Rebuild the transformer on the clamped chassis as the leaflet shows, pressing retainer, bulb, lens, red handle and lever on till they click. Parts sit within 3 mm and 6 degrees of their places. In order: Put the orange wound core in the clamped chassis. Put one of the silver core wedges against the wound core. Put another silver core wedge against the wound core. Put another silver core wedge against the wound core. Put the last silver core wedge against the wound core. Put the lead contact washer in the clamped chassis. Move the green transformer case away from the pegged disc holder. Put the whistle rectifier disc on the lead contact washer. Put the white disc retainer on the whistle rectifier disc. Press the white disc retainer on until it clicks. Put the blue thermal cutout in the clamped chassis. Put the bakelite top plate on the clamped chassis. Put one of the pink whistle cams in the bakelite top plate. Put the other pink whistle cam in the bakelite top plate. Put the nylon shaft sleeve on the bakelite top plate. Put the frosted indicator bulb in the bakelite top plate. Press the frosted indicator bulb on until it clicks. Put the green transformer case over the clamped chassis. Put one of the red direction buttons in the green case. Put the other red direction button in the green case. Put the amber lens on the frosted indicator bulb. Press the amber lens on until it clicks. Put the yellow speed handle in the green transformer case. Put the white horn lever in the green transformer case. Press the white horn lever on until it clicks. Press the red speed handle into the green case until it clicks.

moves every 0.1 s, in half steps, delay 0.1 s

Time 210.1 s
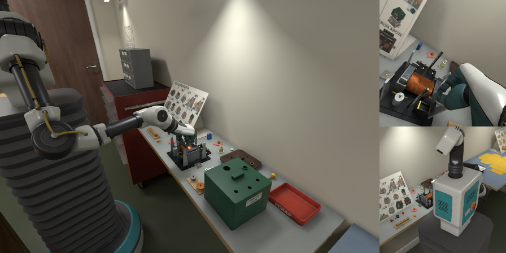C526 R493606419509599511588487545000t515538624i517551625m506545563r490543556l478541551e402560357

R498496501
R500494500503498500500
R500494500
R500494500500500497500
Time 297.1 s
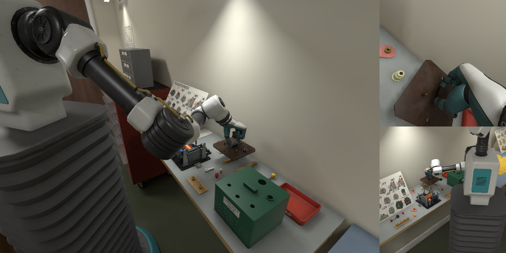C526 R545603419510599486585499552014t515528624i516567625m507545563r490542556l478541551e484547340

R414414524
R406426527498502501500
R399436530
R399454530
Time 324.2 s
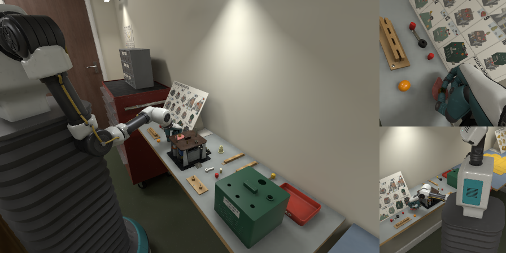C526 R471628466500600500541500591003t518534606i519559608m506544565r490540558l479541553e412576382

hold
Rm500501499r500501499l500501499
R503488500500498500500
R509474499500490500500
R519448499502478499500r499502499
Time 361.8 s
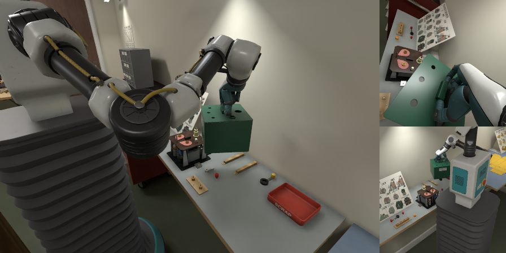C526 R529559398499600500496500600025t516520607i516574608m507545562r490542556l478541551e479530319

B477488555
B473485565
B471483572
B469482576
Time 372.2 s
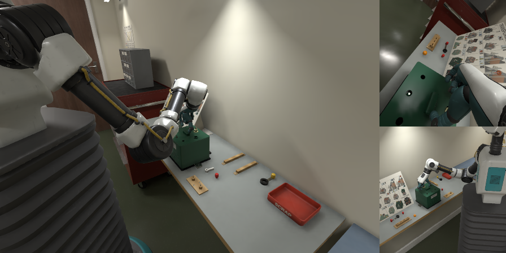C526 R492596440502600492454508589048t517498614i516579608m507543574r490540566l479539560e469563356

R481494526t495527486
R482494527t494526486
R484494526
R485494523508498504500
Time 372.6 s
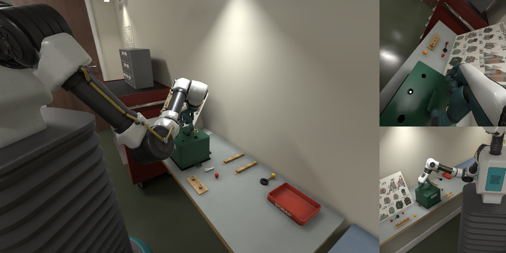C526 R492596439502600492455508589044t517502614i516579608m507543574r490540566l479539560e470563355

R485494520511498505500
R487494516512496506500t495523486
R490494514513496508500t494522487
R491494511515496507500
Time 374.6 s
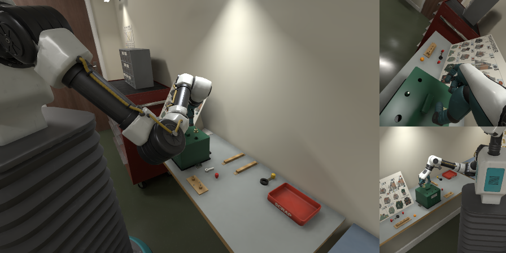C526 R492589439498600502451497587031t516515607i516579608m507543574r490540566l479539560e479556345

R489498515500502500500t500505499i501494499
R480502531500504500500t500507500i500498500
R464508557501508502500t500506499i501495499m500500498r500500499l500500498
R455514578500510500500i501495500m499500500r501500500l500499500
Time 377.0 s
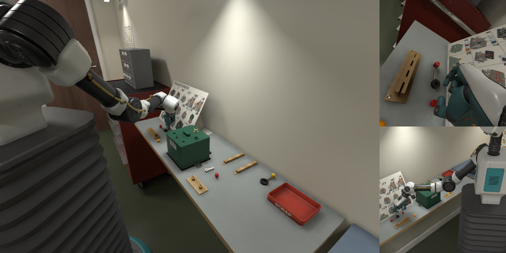C526 R461623496499600503472497596013t517527607i517567608m506543574r490540567l479539560e438555403

R501528494t500505500i500495500
R499524496
R500518497i501495500
Ri501495500
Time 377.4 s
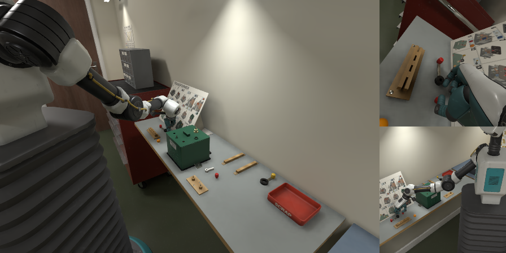C526 R462628495499600503472496596007t517532605i518563608m506543574r490540567l479539560e439553405

R497512495t501500502i501495500
Rt501500502i501495500
Rt500501503i500495500
Rt500502503i500495500
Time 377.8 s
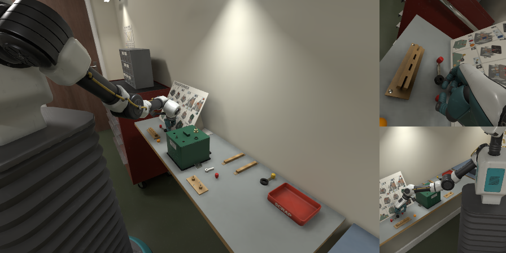C526 R462628495499600503472497596000t517535603i519557608m506543574r490540567l479539560e439552405

Ri500495500
Rt500501503
R497508495t500500503
R497502495t500501503
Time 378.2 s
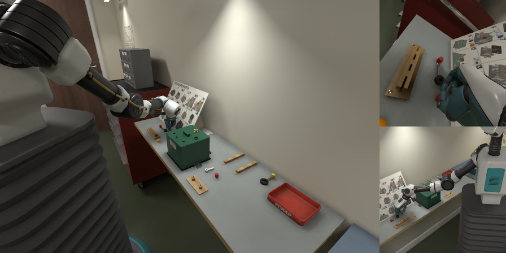C526 R462628495499600503472497596000t517539604i519552608m506543574r490540567l479539560e439552405

R497496495t500501502
R497488495t500502502
R497484495t500500501
R496484498t501501499i501496497m500500499r500500498l500500499
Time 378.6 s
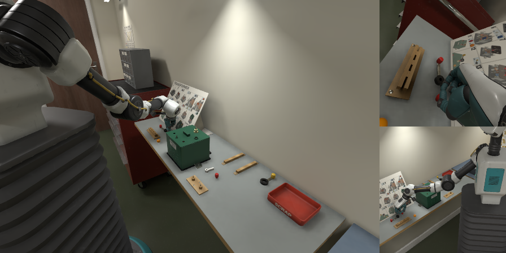C526 R462627495499600503472497596000t517541606i519553609m506543574r490540567l479539560e438554403

Rm500500497r500500497l500500497
Rm500500497r500500497
Rm500500497r500500497l500500497
Rt500501500m500500497l500501498
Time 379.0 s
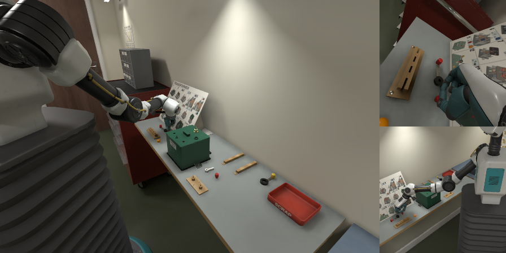C526 R462626495499600503472497596000t518540605i519551608m507544571r490540563l479539556e438554403

Rr500501498
R499496498m500500498
R499496496i500498499
hold
Rl500500499
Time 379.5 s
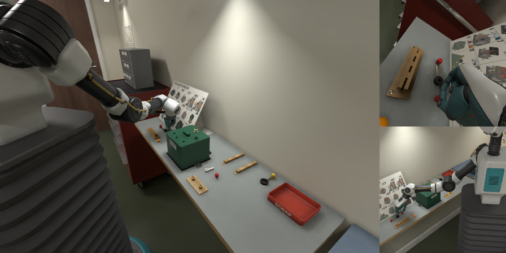C526 R462626494499600503472497596000t517540605i519551608m507544568r490541561l478540556e438555402

hold
Ri501498498
hold
R499492496t500499500i500500499l501500501
R503486490497500500500t500494501i499506500m500500503r500500502l501500502
R506480488496500498500t500489501i498513500m500500505r499500503l500500503
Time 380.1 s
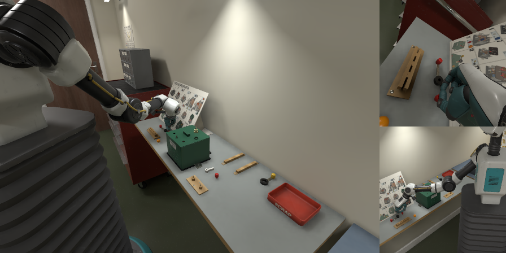C526 R462625494499600502472497596000t517538606i519553608m507543569r490541562l479540556e438556402

R506478488496500498500t500488502i498515500m500500502r499500503
R503482490496500498500m500500502r500500502l500500502
Rt500496500i499504500m500500502r500500502
R498496497t500499499
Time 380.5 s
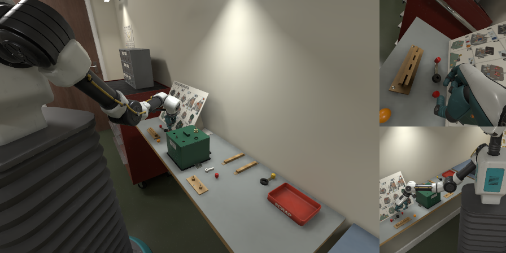C526 R464622492500600500472500596013t517527607i517568608m507543572r490541565l478540558e438557400

Ri500499500r500499501l500499501
hold
hold
R500504500
R500512500
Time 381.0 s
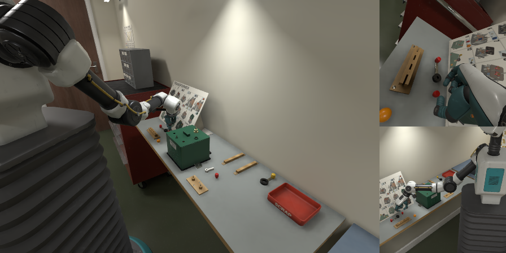C526 R464622492500600500472500596014t517527606i517567608m507543574r490540566l478539559e438557400

R500524500
R497530500t500505500i501495500
R497526500
R499516498i500495500
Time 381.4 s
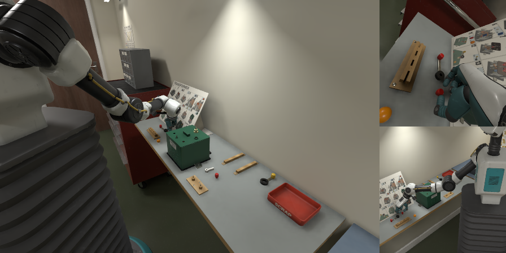C526 R464628492500600500472500596010t517529606i518564608m507543574r490540566l478539559e439555402

R499504498t500502500i500495500
Ri500495500
Ri500499500
Rt501501498i501498498r500500499
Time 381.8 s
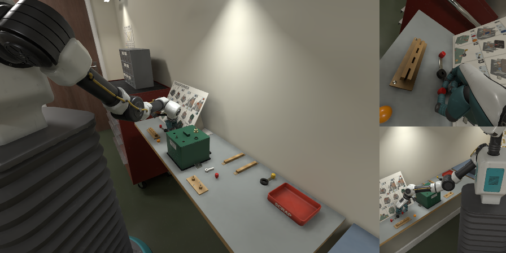C526 R464630492500600500472500596005t517531607i518559608m507543574r490540566l478539559e440554403

R497498500t501505497i501494496m500500497r500500497l501501498
Rt501508496i502492495
Rm500500497r500500497l501501497
Rt500508497i501491496m500500497r500500497
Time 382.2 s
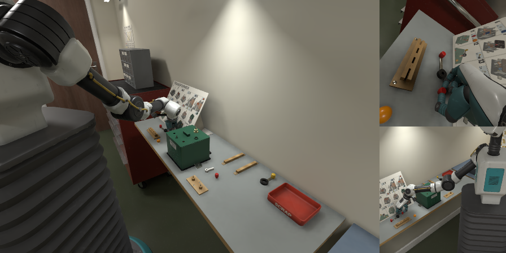C526 R464630492500600500472500596003t518533605i519559607m507543571r490540563l479540558e440554403

R496488498m500500497r500500497l500500498
R498482497m500500497r500500497l500500498
R497478500i502490495m500500497l500500498
R499480498m500500497r500501497l500501498
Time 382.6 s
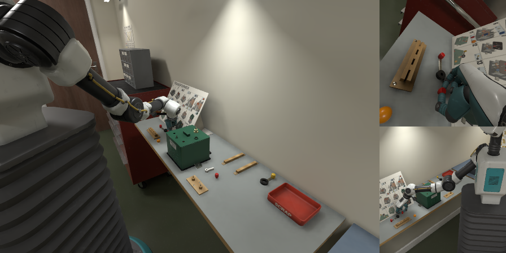C526 R464628492500600500472500596003t517533606i518559608m507544567r490540560l479540555e439555402

R499486498
R498492497t501508496m500501497r500501498l500501498
hold
R497496500
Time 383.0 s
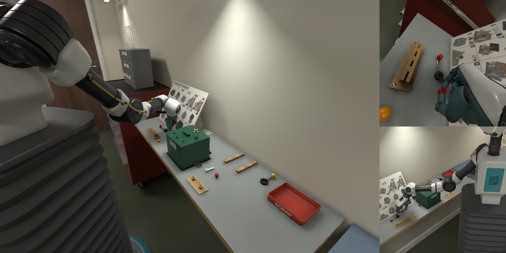C526 R464626492500600500472500596004t518533606i518559608m507544563r490541557l478541552e439556402

Rr500501499l500501499
hold
R500490493
R503478480r499501499
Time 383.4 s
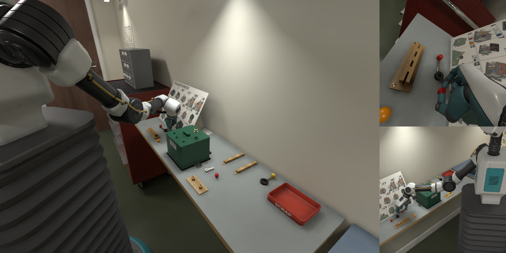C526 R464626492500600500472500596004t518533606i518559608m507545563r490542556l478542551e439556401

R508462463500504500500
R512446445500506500500
R515432431500508500500
R519422420500508500500
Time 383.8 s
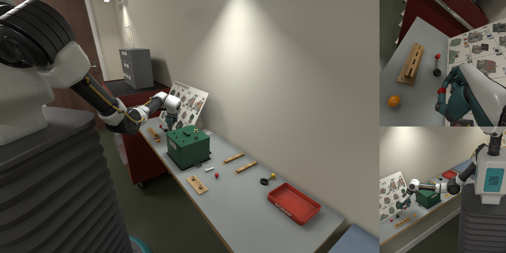C526 R467616482500600500476500597004t518533606i518559608m507545563r489543556l478542551e437565390

R522414413500508500500
R522410411501510502500
R523416408501510502500
R524434402500512500500
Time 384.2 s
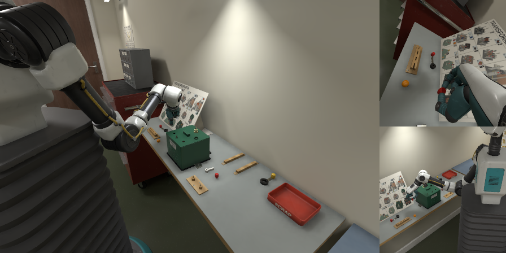C526 R471601467500600502482498598004t518533606i518559608m507545563r489543556l478542551e440570377

R526456395500514500500
R527484393500518503500
R525506397501518502500
R519512420500514500500
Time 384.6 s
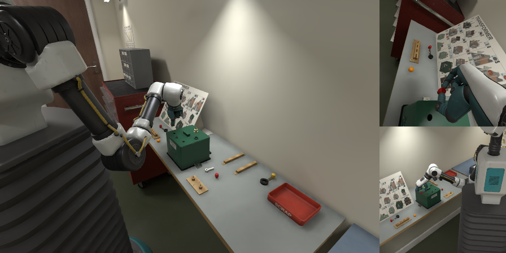C526 R477595446500600503492497600004t518533606i518559608m507545563r489543556l478542551e448573356

R510510449500508500500
R502504479
hold
hold
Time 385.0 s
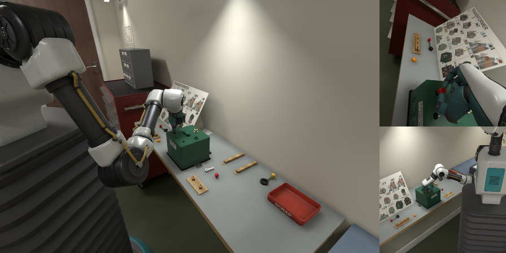C526 R479597437501600503498497600004t518533606i518559608m507545563r489543556l478542551e454571340

hold
R500498500
hold
hold
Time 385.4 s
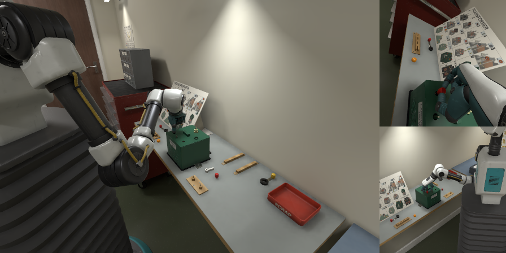C526 R479597437501600503498497600004t518533606i518559608m507545563r489543556l478542551e455571340

R497502500
R497508500502500499500
R497510500
R498510501
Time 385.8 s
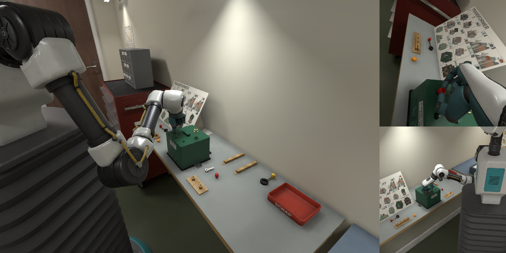C526 R479598437501600503497497600004t518533606i518559608m507545563r489543556l478542551e454571339

R498510501
R498510501
R498510501
R498506501
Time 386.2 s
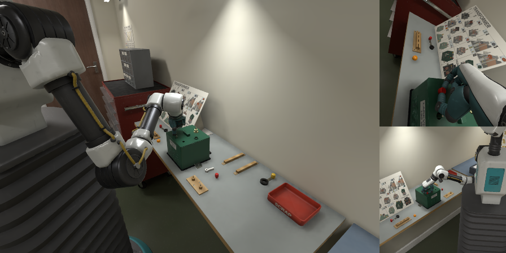C526 R479600437501600504497496600004t518533606i518559608m507545563r489543556l478542551e453571339

hold
hold
R498496501t500504498i501494497
R498492501t500501500i500499500
R498492501t500498500i500502500
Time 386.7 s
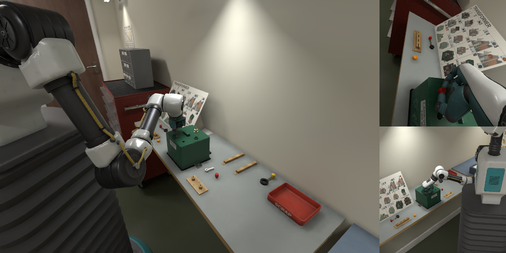C526 R479601437501600504498496600004t518533606i518559608m507545563r489543556l478542551e453572339

R498492501t500496500i500504500
R497490500t500495501i500504499
R497482500t500497500i499504500m500500501r500500501
R502470496500502500500m500499505r501497503l500500503
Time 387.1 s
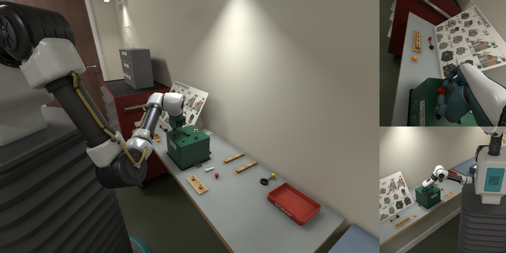C526 R479600437501600504497496600009t518529606i518563608m507545563r489543556l478542551e454571339

R509462491500508500500t500501500i500501500m500500506r500498506l500498504
R524460475500522500500m500500506r500499504l501497506
R542464458498536501500t500498500i500502500m499500506r500500506l501499503
R560470443498548501500r500501504
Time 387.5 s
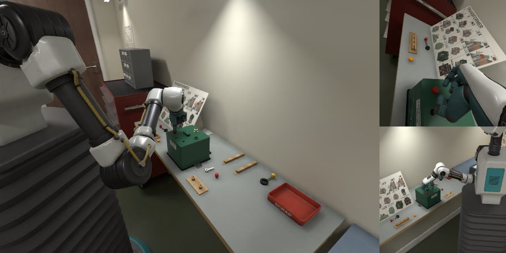C526 R481593434501600504504496600011t518529607i518565608m507544569r490540561l478540555e459569336

R569476434498556501500m500500503l500500502
R571488435498558501500r500500502
R574502438497558502500
R577522446497558502500
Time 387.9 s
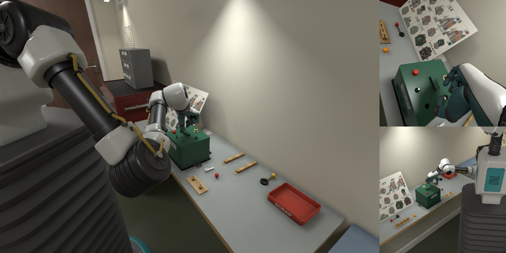C526 R497589420501600502544498590014t518527606i517567608m506544574r490541565l478540558e478549316

R578540452498556501500
R574558452498550501500l501499501
R567568450497542500500
R554576445497532500500
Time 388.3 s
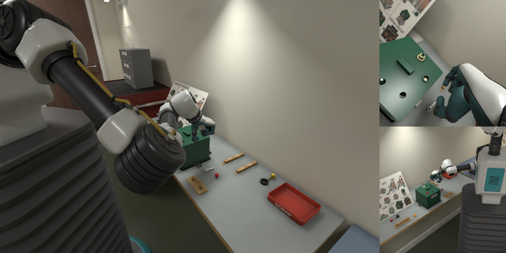C526 R511596411500600501571499570014t518527606i517567608m506544574r490540566l478540559e480545313

R543580443500522500500
R536582443500516500500
R532578448500514500500
R524560461499510498500
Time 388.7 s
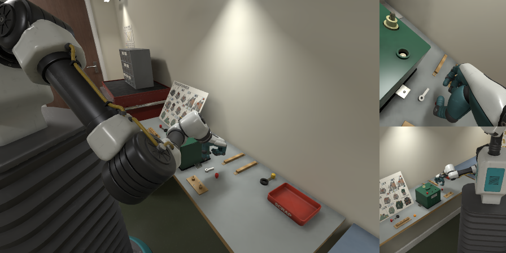C526 R522615398499600500583500555014t518526606i517567608m506544574r490540566l479539560e474549310

R516538474499506498500
R507516490
hold
hold
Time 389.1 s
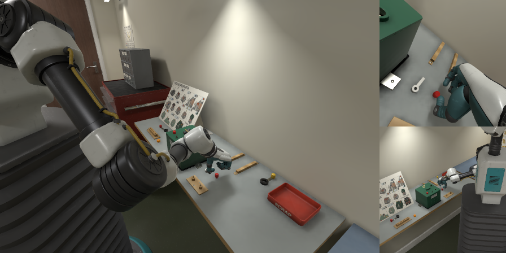C526 R525622393500600500585500552014t518526606i517567608m506544574r490540566l479539560e472550309

hold
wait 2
R499498506
hold
hold
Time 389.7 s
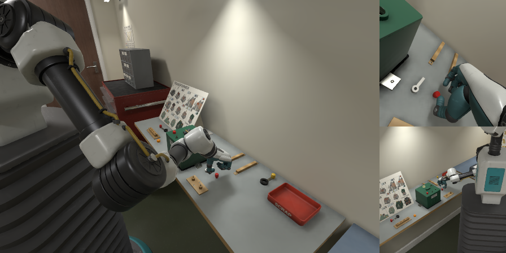C526 R525622393500600500585500552014t518527606i517567608m506544574r490540566l479539560e471551310

hold
R500504500
R500512497
R500524497
R499532498t500505500i501494500
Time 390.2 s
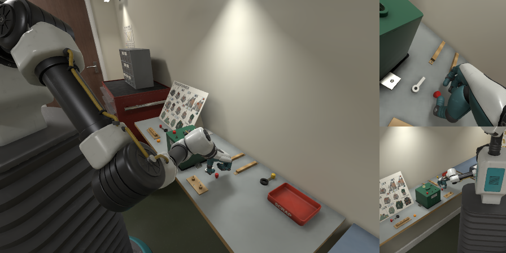C526 R525624393500600500585500552014t518526606i517567608m506544574r490540566l479539560e470553311

R498528501
R498518501i501494500
R498506501i500494500
Rt500501500i500495500
